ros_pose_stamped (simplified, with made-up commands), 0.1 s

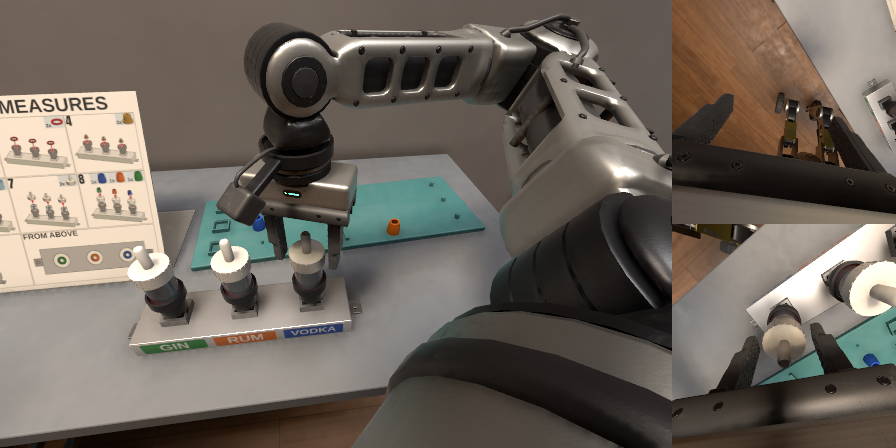R 299 -227 1014, 0 0 -100, 87 49 0, 60. L 452 250 1179, 0 0 -100, 0 -100 0, 110. Base. Head -47 41. Camera 97 -62 1284, 51 -56 -65, -74 -68 0
right_pose: {position: {x: 0.2992, y: -0.2273, z: 1.0144}, orientation: {x: 0.506, y: 0.863, z: -0.001, w: 0.000}}
right_gripper: {position: 0.0595}
left_pose: {position: {x: 0.4519, y: 0.2505, z: 1.1790}, orientation: {x: 1.000, y: 0.001, z: 0.000, w: 0.000}}
left_gripper: {position: 0.1100}
base: {forward: 0.0000, left: 0.0000, turn_left: 0.000}
head: {pan: -0.826, tilt: 0.709}

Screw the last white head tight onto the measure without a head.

right_pose: {position: {x: 0.2990, y: -0.2272, z: 1.0144}, orientation: {x: 0.269, y: 0.963, z: -0.001, w: 0.001}}
left_pose: {position: {x: 0.4518, y: 0.2505, z: 1.1787}, orientation: {x: 1.000, y: 0.000, z: 0.000, w: 0.000}}
base: {forward: -0.0002, left: 0.0000, turn_left: 0.000}
